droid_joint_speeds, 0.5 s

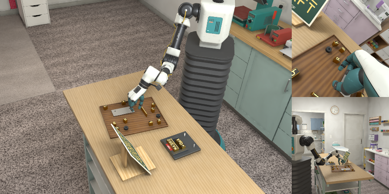R joints 26 9 81 -16 -78 41, 558 -369 73, 0 0 -100, 72 -69 0, 17, tips 15 24 125, 15 69 126, 6 43 74, -10 40 66, -22 39 60. Torso joints 433. Base. Camera 1878 -75 1204, -78 -14 -61, -21 98 4

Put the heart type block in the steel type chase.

[0.01, 0.00, -0.02, 0.00, 0.00, 0.00, 0.82, 0.000, 0.000, 0.000, 0.000, 0.000, 0.000, 0.000, 0.000, 0.000, 0.000, 0.000, 0.000, 0.000, 0.000, 0.000, 0.000, -0.089, -0.036, -0.352]
